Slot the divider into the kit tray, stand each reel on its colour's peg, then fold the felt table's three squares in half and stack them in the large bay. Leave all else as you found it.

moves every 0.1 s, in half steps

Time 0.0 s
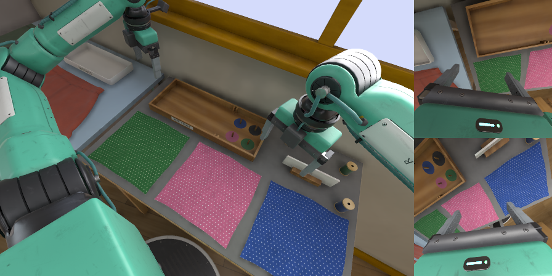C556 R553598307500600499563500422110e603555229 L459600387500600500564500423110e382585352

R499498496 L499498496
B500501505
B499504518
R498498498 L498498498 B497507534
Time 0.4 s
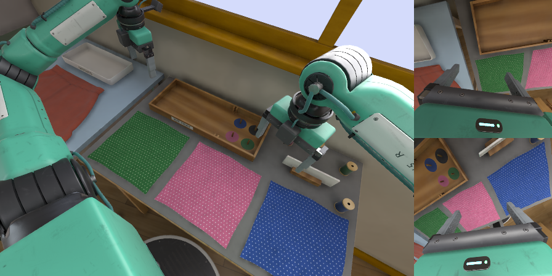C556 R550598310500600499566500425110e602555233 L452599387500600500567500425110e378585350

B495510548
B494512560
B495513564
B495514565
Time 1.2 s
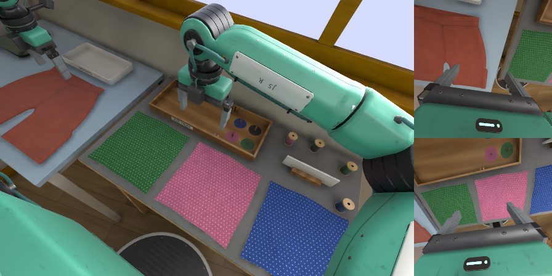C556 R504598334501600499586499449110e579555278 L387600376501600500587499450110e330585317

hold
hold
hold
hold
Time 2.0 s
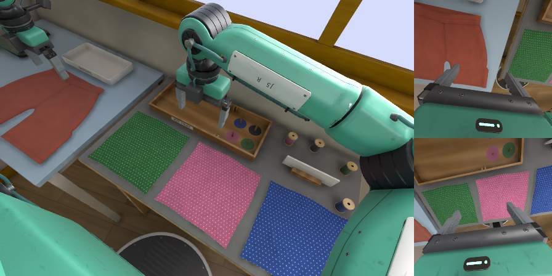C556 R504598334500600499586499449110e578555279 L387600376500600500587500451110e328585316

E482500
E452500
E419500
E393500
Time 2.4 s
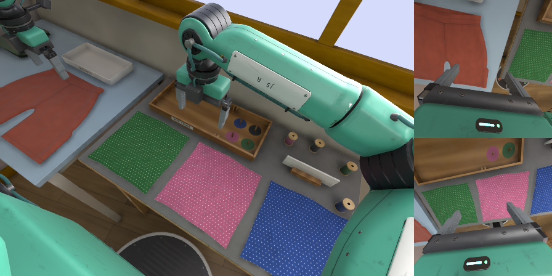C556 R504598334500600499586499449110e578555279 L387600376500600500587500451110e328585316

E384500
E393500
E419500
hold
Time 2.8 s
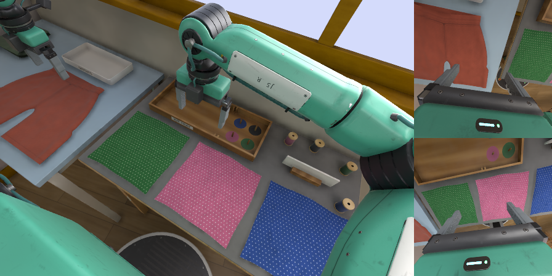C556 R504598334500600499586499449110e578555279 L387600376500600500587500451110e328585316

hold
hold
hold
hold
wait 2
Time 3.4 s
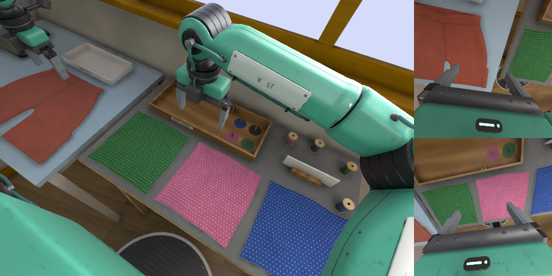C556 R504598334500600499586499449110e578555279 L387600376500600500587500451110e328585316

R516502496500508500460
R534508492500516500460
R559514487500528500460
R580520486500538500460
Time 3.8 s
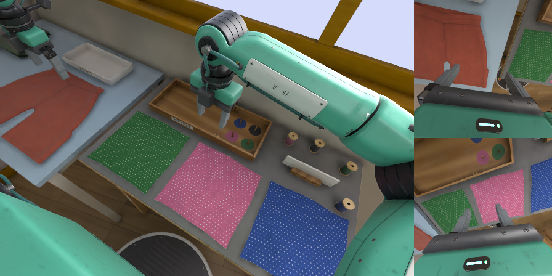C556 R514600332500600499577499436049e583556276 L387600376500600500587500451110e328585316

R592524484500544500472
R597526484500548500500
R597526484502548499500
R598526483502548499500
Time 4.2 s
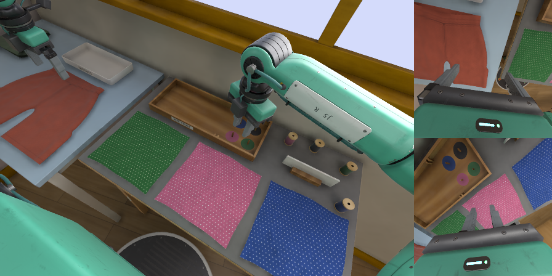C556 R535607329500600500549500413032e597560264 L387600376500600500587500451110e328585316

R598524483500548500500e546512444
R600526482500548500500e544512440
R597526484500546500500e539512443
R599526484500548500500e537520444
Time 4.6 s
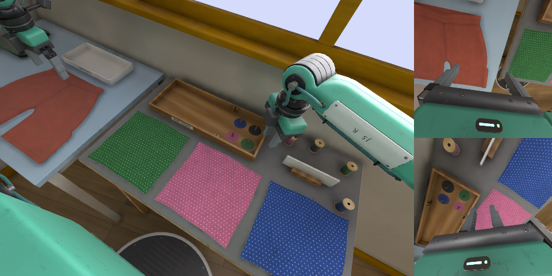C556 R557613326500600499515499401032e607562250 L387600376500600500587500451110e328585316

R599524484502548499500e532518447
R598526483500548500500
R598524483500548500500
R597524484502546499500
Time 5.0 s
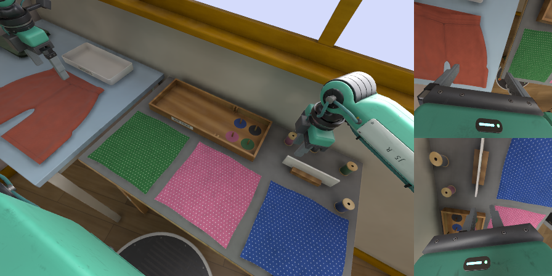C556 R578619323500600500478500403032e613567238 L387600376500600500587500451110e328585316

R591524485502544499500
R583522484500540500500
R562516487500530500500
R539510491500520500500
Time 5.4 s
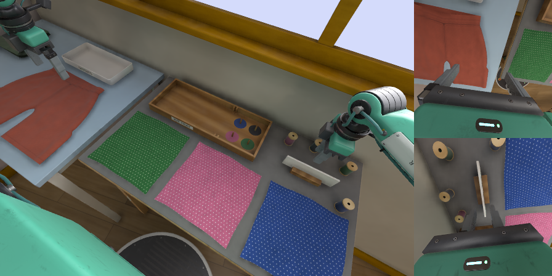C556 R594623320500600500453500412032e617570230 L387600376500600500587500451110e328585316

R519504496
hold
R499498498501500497500
hold
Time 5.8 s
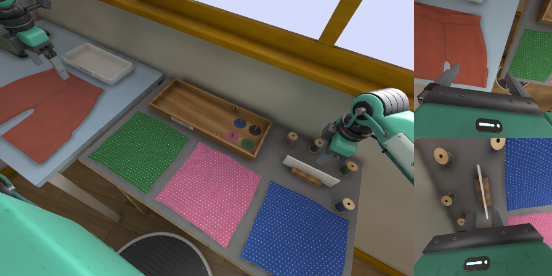C556 R595624320501600500451500413032e617570230 L387600376500600500587500451110e328585316

R501498497500500500500
hold
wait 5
R500498496
hold
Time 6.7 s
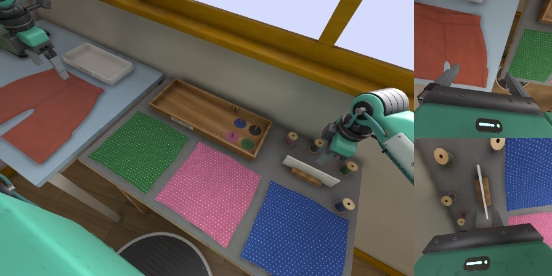C556 R596624320500600500451500413032e617570229 L387600376500600500587500451110e328585316

hold
hold
R500514496
R501532495e502510499
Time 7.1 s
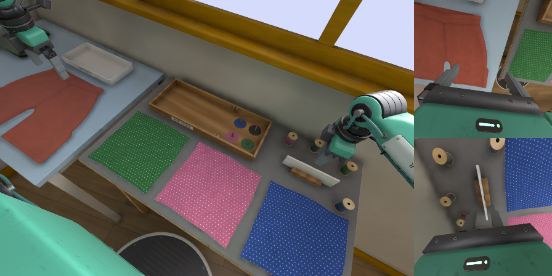C556 R595626320500600500451500413032e617571229 L387600376500600500587500451110e328585316

R502552492500502500500e502514499
R500564493
R500566496
R501560497
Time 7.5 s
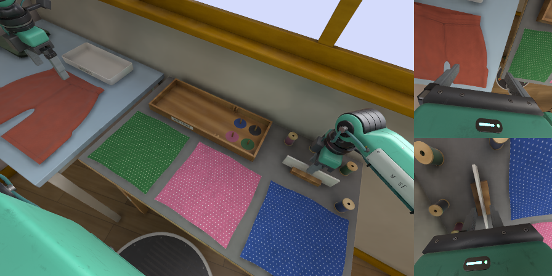C556 R596640319500600499450500414032e618575229 L387600376500600500587500451110e328585316

R501548497
R501534497
R499518498
hold
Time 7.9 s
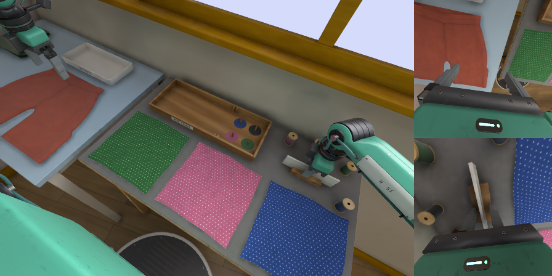C556 R596646319500600500450500413032e618579229 L387600376500600500587500451110e328585316

hold
R501498497
R501498497500500500468
hold
hold
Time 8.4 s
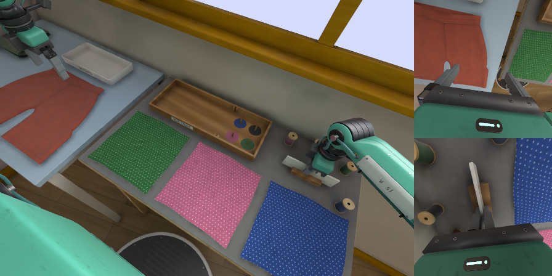C556 R596646319500600499450500414005e618579229 L387600376500600500587500451110e328585316

hold
R501496497
R501482497
R499462498
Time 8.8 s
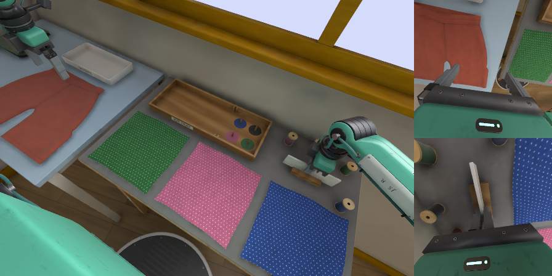C556 R596644319500600499450500413005e618578229 L387600376500600500587500451110e328585316

R494442501503496501500
R485432506500490500500
R461446525500474500500
R435468547500456500500e477484564
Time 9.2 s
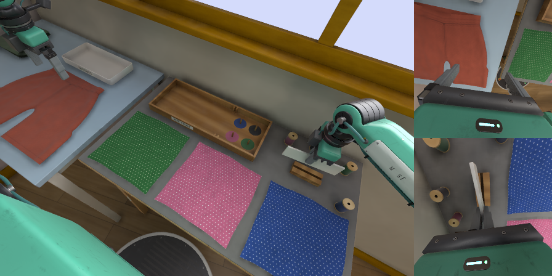C556 R589632323500600500463500407005e617574232 L387599376500600500587500451110e328585316

R420486557500446500500e469486578
R414494559500442500500
R414498559502442499500
R414498559502442499500
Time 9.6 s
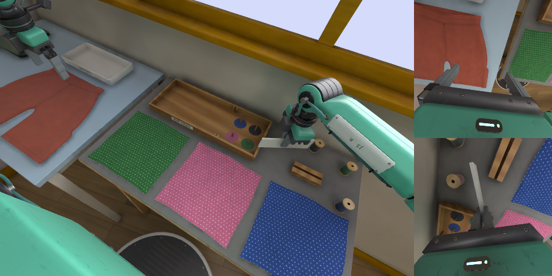C556 R571631337501600500506500400005e609572249 L387600376500600500587500451110e328585316

R416500558500442500500
R412498560500440500500
R414498559502442499500
R414498559502442499500
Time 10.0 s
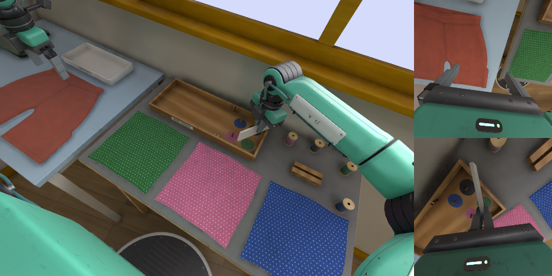C556 R551631351501600500550500413005e597573266 L387600376500600500587500451110e328585316

R414498559503442501500
R416498558503442501500
R421500555500444500500
R429504550500452500500
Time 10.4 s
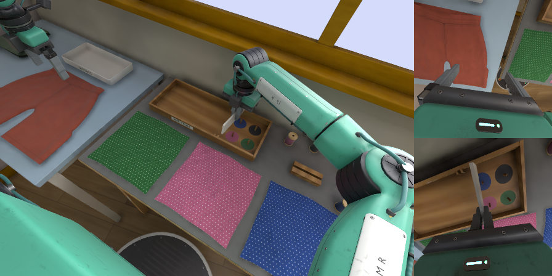C556 R533631364500600500581500442005e581574281 L387600376500600500587500451110e328585316

R455514530502470499500
R481522511502486499500
R497516499
hold
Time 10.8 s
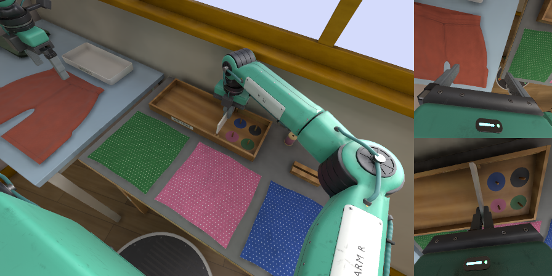C556 R529635367500600500587500450005e575577286 L387600376500600500587500451110e328585316

hold
hold
hold
R500504500
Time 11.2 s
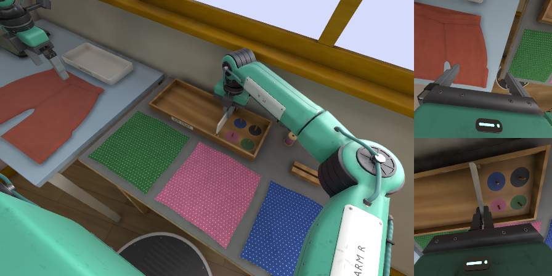C556 R529635367501600500587500450005e575577286 L387600376500600500587500451110e328585316

R500510500
R500510500
R500508500
hold
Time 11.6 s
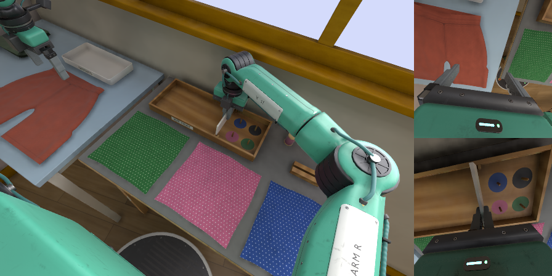C556 R529638367500600500587500450005e574578286 L387600376500600500587500451110e328585316

R501500497
hold
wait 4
R502504496
R504510495
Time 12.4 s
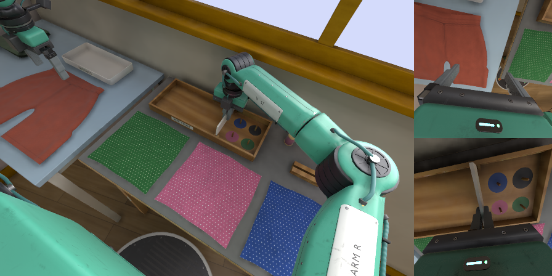C556 R529639367501600500587500450005e574578286 L387600376500600500587500451110e328585316

R502510496
R501508497
hold
R501500497
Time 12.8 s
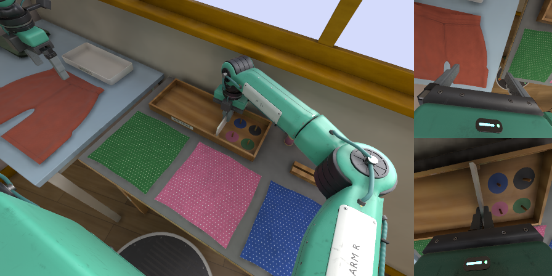C556 R529640367501600500587500450005e575579286 L387600376500600500587500451110e328585316

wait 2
R501506497
R501516497
R501522497
R501520497
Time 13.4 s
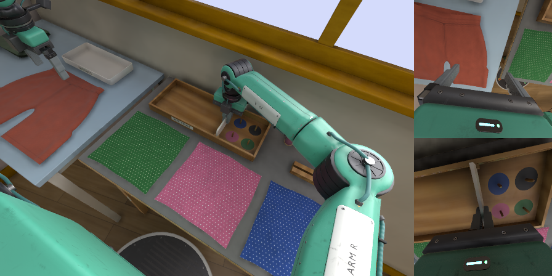C556 R529644367501600500587500450005e575581286 L387600376500600500587500451110e328585316

R501516497
R501510497
hold
hold
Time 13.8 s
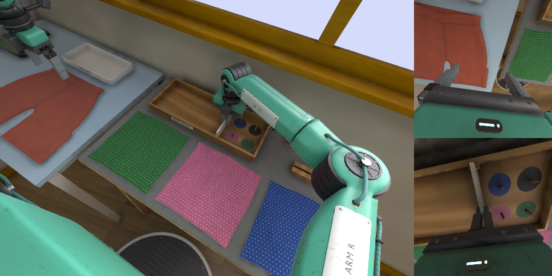C556 R529646367500600500587500450005e574582286 L387600376500600500587500451110e328585316

R501502497501500502539
hold
hold
hold
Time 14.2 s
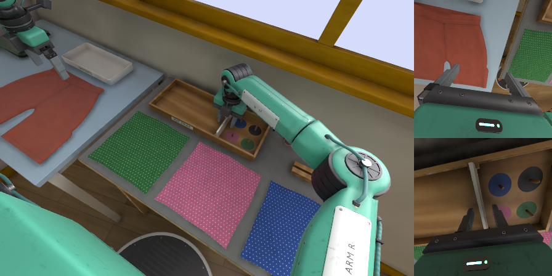C556 R529647367500600500587500450044e575583286 L387600376500600500587500451110e328585316

R499494498
R499480498
R502462496e498474501 Le501496502
R512446489502500499500
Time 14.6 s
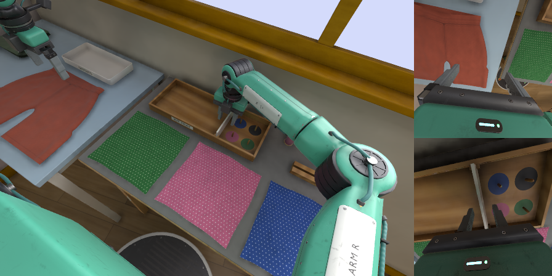C556 R529641367500600501587500450044e575580286 L387600376500600500587500451110e328585316

R524438477
R547458457503500498500
R571484439507500496500
R583498427507500496500
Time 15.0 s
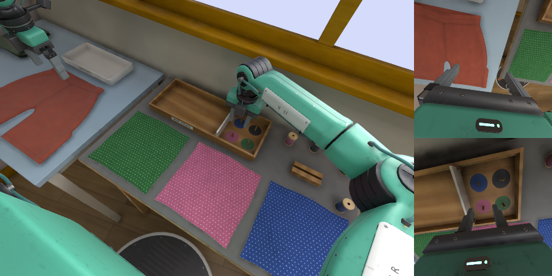C556 R541634357502600505587500450044e586574277 L387600376500600500587500451110e328585316

R583498427507500496500
R582498430507500496500
R580498431505500497500
R580498431505500497500
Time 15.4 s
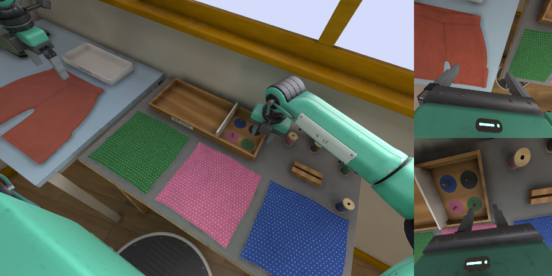C556 R559634342505599510587501450044e603574259 L387600376500600500587500451110e328586316

R582498430506500494500
R581498428506500494500
R581498428507500496500
R582500430507500496500e537500407
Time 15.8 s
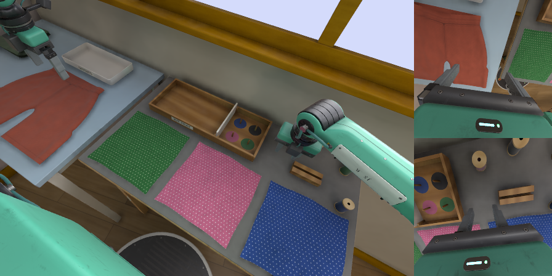C556 R577634326508598515587500450044e614575238 L387600376500600500587500451110e328586316

R582500430505500497500e532498403
R581498428505500497500
R582496430507500496500
R580498431507500496500
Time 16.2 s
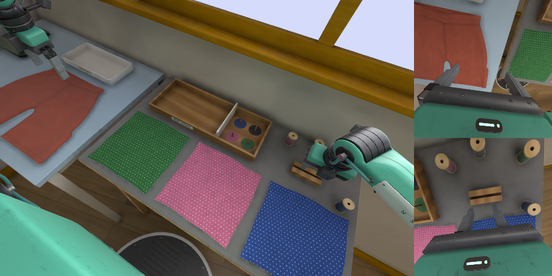C556 R595634311511597520587501450044e620575216 L387600376500600500587500451110e328586316

R582498430507502496500
R582498430506502494500
R578498432506500494500
R573504438507500496500e494504413
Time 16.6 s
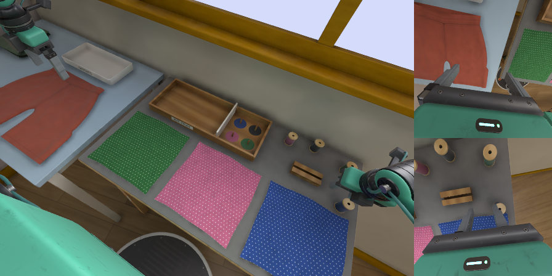C556 R612634296514596525587500450044e621578194 L387600376500600500587500451110e328586316

R563510445505500497500
R537516467
R512524489
R501516497
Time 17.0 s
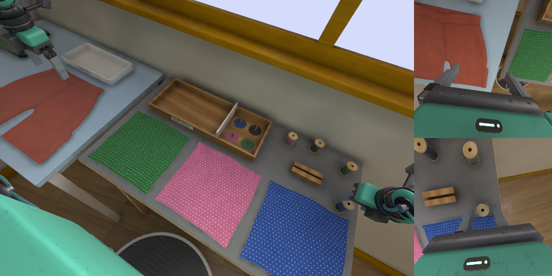C556 R619638291515595527587500450044e620579184 L387600376500600500587500451110e328585316

R499504498
hold
hold
R501510502
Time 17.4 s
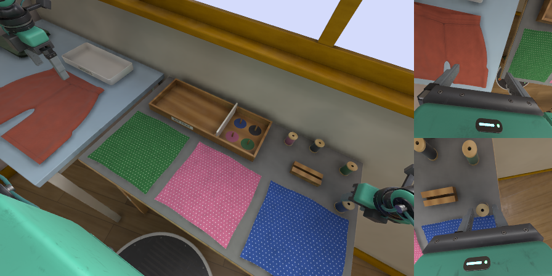C556 R619639291515595527587500450044e620579184 L387600376500600500587500451110e328585316

R501524506
R500540504
R498548501
R500542500
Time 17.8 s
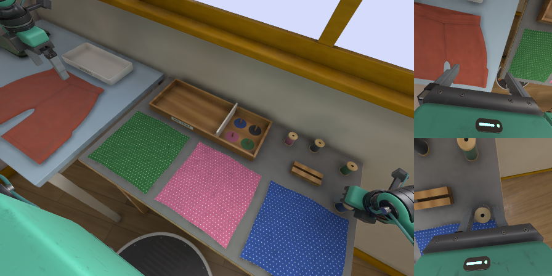C556 R619648292515595526587500450044e621581186 L387600376500600500587500451110e328585316

R499530498
R499514498
hold
hold
R501498497502500499460
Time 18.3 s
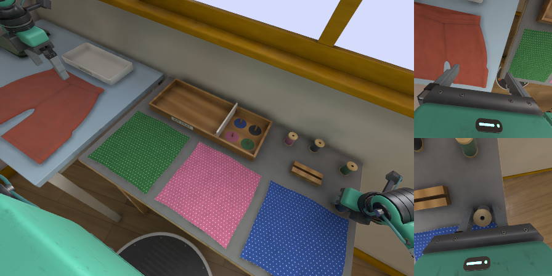C556 R619651292515595526587500450044e621582186 L387600376500600500587500451110e328585316

R501498497502500499460
R499498498500500500466
hold
R499496498
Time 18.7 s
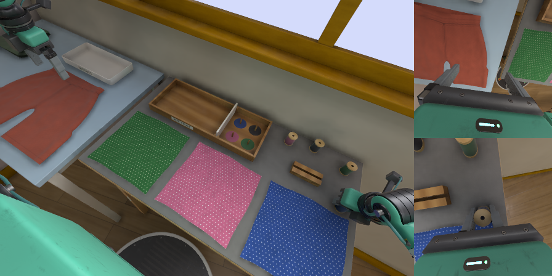C556 R619651292516595527587500450032e621582186 L387600376500600500587500451110e328585316

R499482498
R499464498
R498442501
R492426507
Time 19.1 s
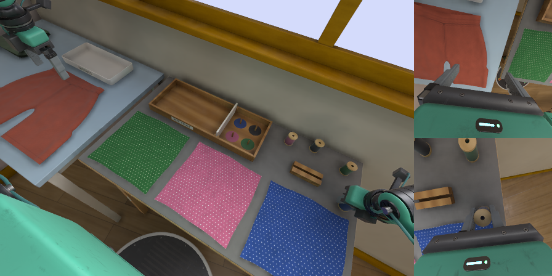C556 R619643292516595527587500450032e621581185 L387600376500600500587500451110e328585316

R474434527e504474530
R453454550e507480561
R438474565e506486579
R431492572e503490593
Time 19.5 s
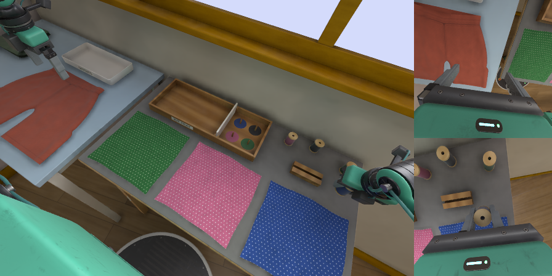C556 R610633302516595527587500450032e622577197 L387600376500600500587500451110e328585316

R430498575e498494598
R430498575e492492599
R430498575
R430498575
